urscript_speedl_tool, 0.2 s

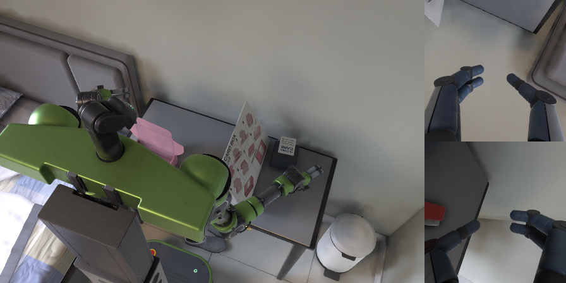R 490 1521 819, 78 39 49, 37 -92 15, 46, tips 0 -32 130, 12 31 131, -12 31 131. L -372 1244 1070, 60 50 63, -80 43 42, 40, tips 0 29 145, 12 -28 146, -12 -28 146. Base. Camera 1633, 1 84 55, 100 -1 0

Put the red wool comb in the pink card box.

speedl(in_tool([-0.047, -0.002, 0.032, 0.07, -0.56, 1.04]), a=5) # right
rq_move(161) # right
set_thumb([0.000, 0.000, 0.000]) # right
set_index([0.000, 0.000, 0.000]) # right
set_middle([0.000, 0.000, 0.000]) # right
speedl(in_tool([0.000, 0.000, 0.000, 0.00, 0.00, 0.00]), a=5) # left
rq_move(175) # left
set_thumb([0.000, 0.000, 0.000]) # left
set_index([0.000, 0.000, 0.000]) # left
set_middle([0.000, 0.000, 0.000]) # left
set_base([0.000, 0.000, 0.00])
